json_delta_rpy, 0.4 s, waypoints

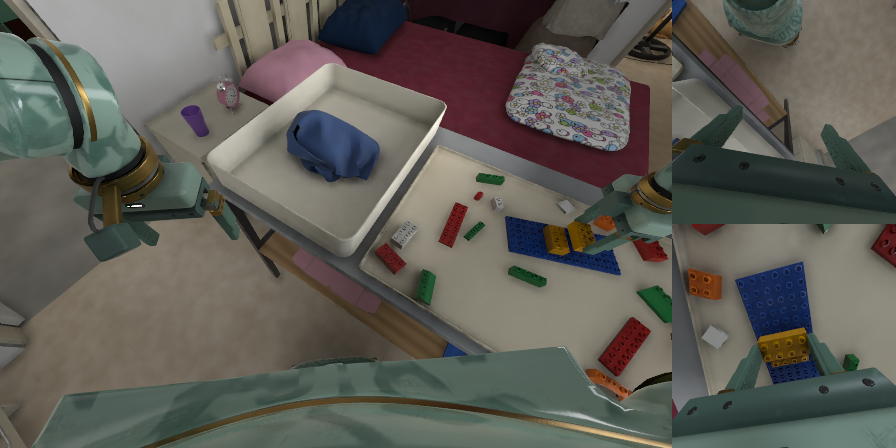R 365 -552 63, -1 0 -100, -94 33 1, 63. L 357 193 195, 0 0 -100, 0 100 0, 110. Base. Camera 169 -6 511, 51 -4 -86, -8 -100 0

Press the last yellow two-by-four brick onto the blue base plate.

{"right": {"position": {"x": -0.4, "y": 0.0, "z": -12.4}, "rotation": {"roll": -0.1, "pitch": -1.0, "yaw": 0.0}, "grip": 0.49}, "left": {"position": {"x": 0.0, "y": 0.0, "z": -0.1}}}
